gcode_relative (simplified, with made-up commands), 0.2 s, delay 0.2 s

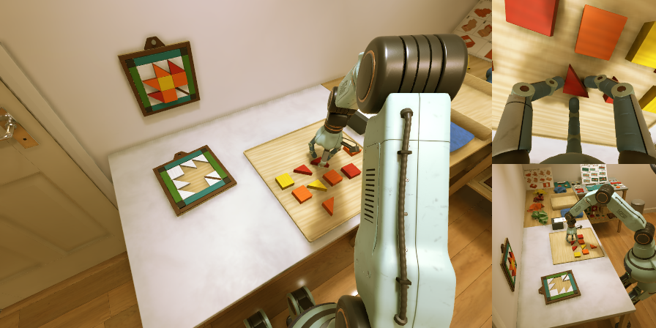R 426 -313 34, -1 0 -100, 18 98 0, 36, tips 0 -26 147, 23 13 147, -22 13 146. Base. Camera 45 177 664, 58 -27 -77, -43 -90 0

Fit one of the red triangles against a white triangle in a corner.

G91 G1 X1.9 Y-1.5 Z-6.1 A0.2 B-0.1 C0.0 S36.7
